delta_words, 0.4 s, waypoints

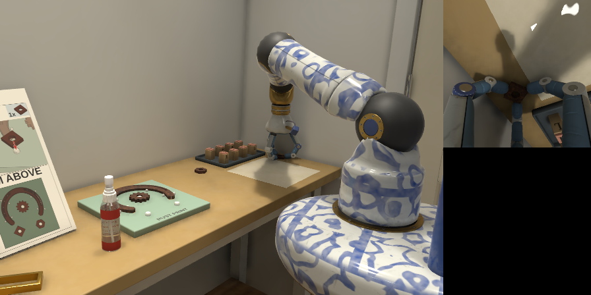R 198 384 1315, 3 100 3, -99 3 15, 34, tips 0 -24 133, 22 13 131, -22 13 132. Base. Camera 383, 1 26 97, 100 -3 0

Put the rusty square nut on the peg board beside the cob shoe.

R down 1 tipaway 0 close 17t500504497i494496498m507496497 B499500500
